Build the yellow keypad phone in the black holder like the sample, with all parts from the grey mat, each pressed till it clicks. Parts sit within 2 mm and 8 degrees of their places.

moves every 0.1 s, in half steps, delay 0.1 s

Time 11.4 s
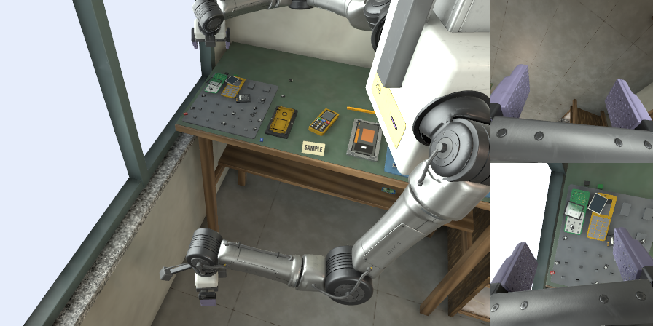C548 R472677539498585553600500504094e546637553 L480746359500600500496500600094e561702345

hold
R500500500
hold
hold
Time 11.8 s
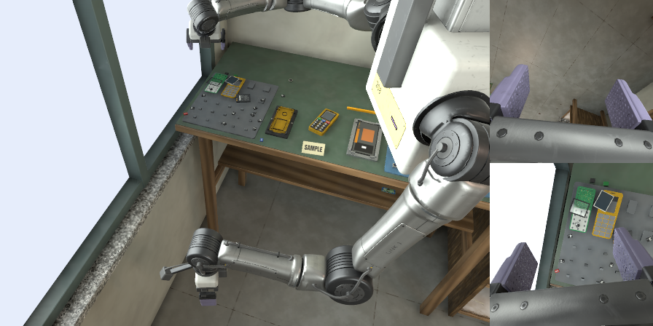C548 R470677538498585553600500504094e544638552 L480746359500600500496500600094e561702345

R508510500500500500468
R517520498
R533540497498500500500
R546556496496500499500
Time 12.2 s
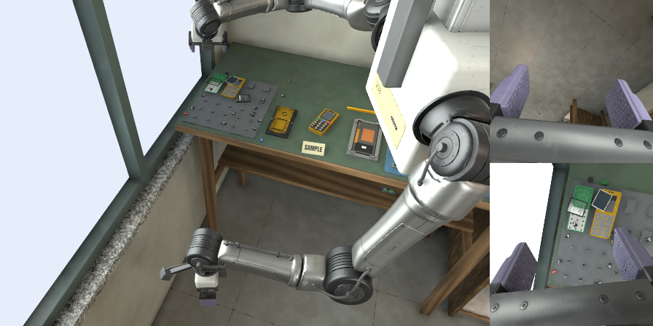C548 R472679538497585553600501504092e545638552 L480746359500600500496500600094e561702345

R557574495494500499500
R559584493
R561588494496498501500
R561588494494498501500
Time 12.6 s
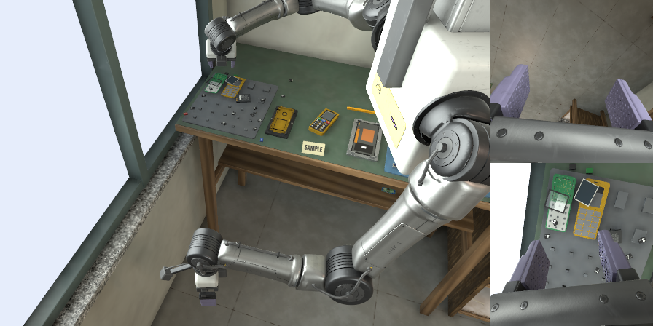C548 R484695537498586550600500504062e552641555 L480746359500600500496500600094e561702345

R561588494494498499500
R559588495496498499500
R550578495496500499500
R540564497496500499500
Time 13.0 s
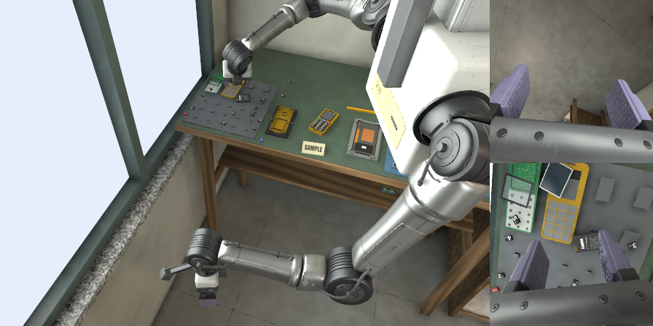C548 R496714535497588547600500506062e560644557 L480746359500600500496500600094e561702345

R523546497
R511528498
R502514499
R500504500
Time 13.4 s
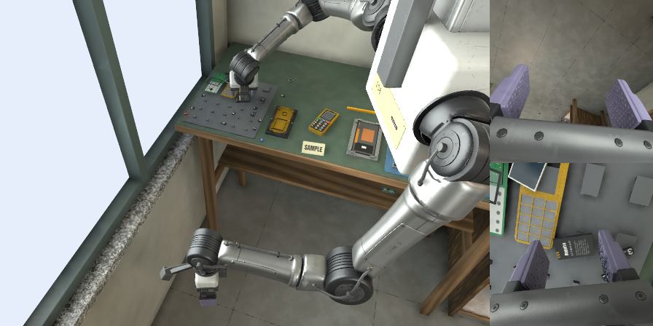C548 R501722535497589546600500506062e562646557 L480746359500600500496500600094e561702345

hold
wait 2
R500508498500500502500
R500518498
R502520499
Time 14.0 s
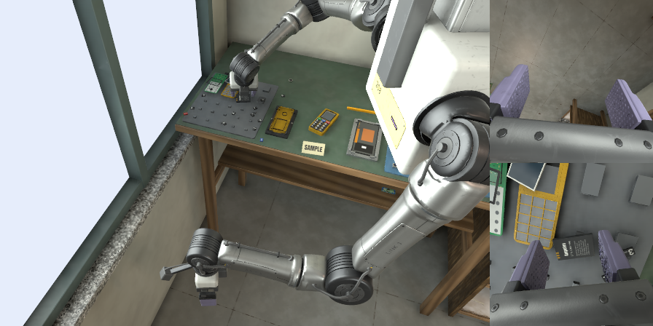C548 R501723535497589546600501506062e562647557 L480746359500600500496500600094e561702345

R500518500
R500512500
R500508500
hold
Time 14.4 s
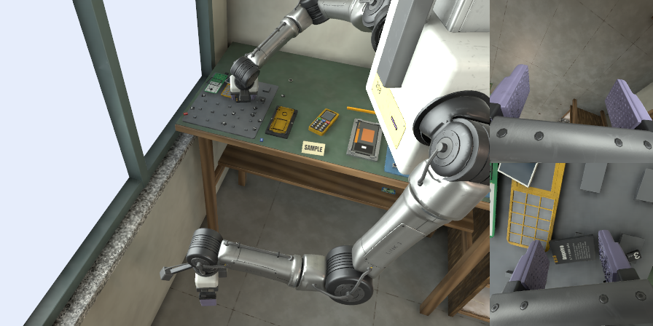C548 R501727535497589546600501506062e561649556 L480746359500600500496500600094e561702345

R500502500
R500500500500500500482
hold
hold
hold
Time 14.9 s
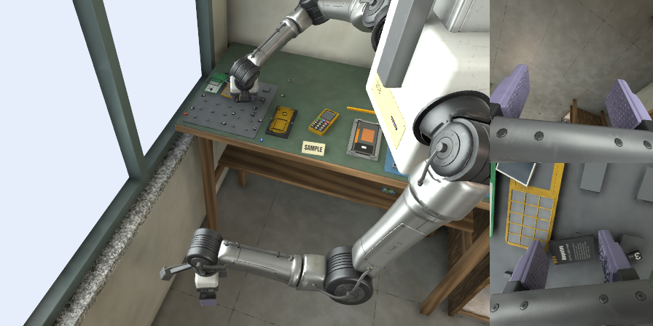C548 R501727535497589546600501506062e561649556 L480746359500600500496500600094e561702345

hold
hold
hold
hold
R500484500
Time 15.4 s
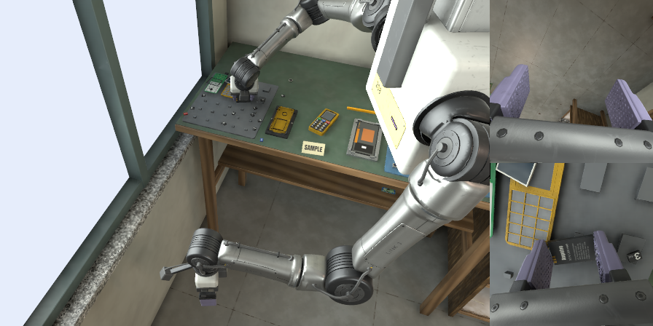C548 R501727535497589546600501506052e561649556 L480746359500600500496500600094e561702345

R502466499500502500500
R508456494498510500500
R516460485496524501500
R532474470494548501500
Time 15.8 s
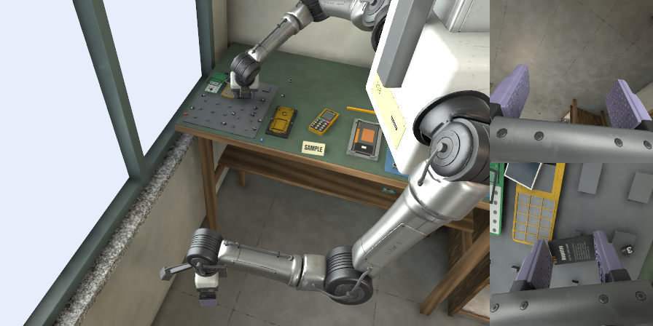C548 R501721534498589546600501503052e562646557 L480746359500600500496500600094e561702345

R547488457490568500500
R556496445487582501500e499506498
R559500442487590505500
R559500440488594507500
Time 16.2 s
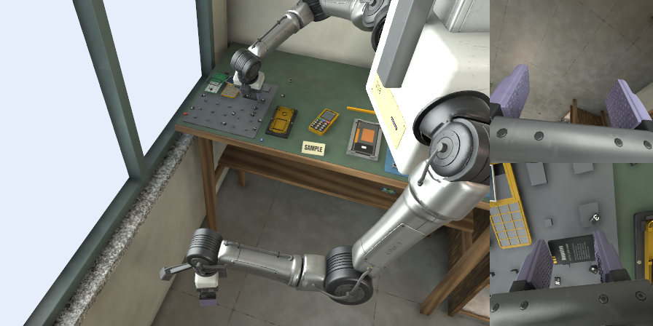C548 R510718526515592536591501460052e562646557 L480746359500600500496500600094e561702345

R560502438490594508500
R560502438489594510500
R558502437491594512500
R555502439493594513500
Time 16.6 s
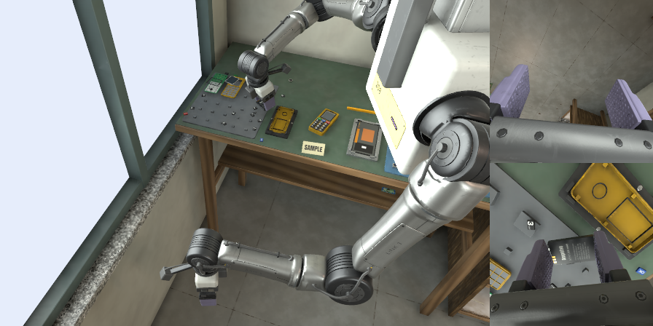C548 R522718513526595515546501411052e566647558 L480746359500600500496500600094e561702345

R553506440495590511500
R542518450498576510500
R533528463500558508500
R520530478501536506500
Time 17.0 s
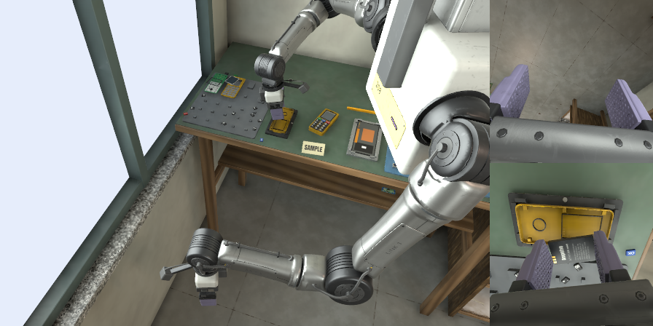C548 R532719501521598497485500401052e572645560 L480746359500600500496500600094e561702345

R509524490499516504500
R502514499
R500504500
R500500500500500500500
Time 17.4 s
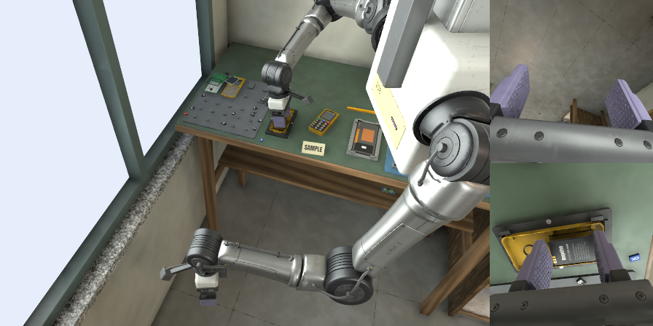C548 R535724498518598493469499405052e574648560 L480746359500600500496500600094e561702345

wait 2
R498508500
R498514500500500498500
R500514498
R500510500
